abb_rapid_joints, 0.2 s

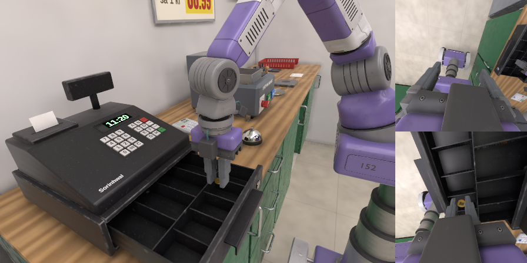R joints 14 26 -19 101 -13 45 -22, 405 -413 999, 0 0 -100, 0 -100 0, 20. L joints -39 34 -1 74 -15 85 41, 426 -51 1232, 0 0 -100, 0 -100 0, 94. Torso joints 289. Camera 755 -228 1306, -76 -49 -43, -52 85 -7
T_ROB_R: MoveAbsJ [13.9,25.6,-19.1,101.2,-12.9,45.1,-22.2], vmax, fine, tool0;
T_ROB_R: g_MoveTo 20.4;
T_ROB_L: MoveAbsJ [-38.7,33.7,-1.0,73.9,-15.3,85.2,40.8], vmax, fine, tool0;
T_ROB_L: g_MoveTo 94.0;
Set_torso [288.9];

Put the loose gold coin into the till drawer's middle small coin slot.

T_ROB_R: MoveAbsJ [13.8,30.1,-18.2,95.9,-11.8,46.0,-21.4], vmax, fine, tool0;
T_ROB_R: g_MoveTo 0.4;
T_ROB_L: MoveAbsJ [-38.7,33.6,-1.0,73.9,-15.2,85.2,40.9], vmax, fine, tool0;
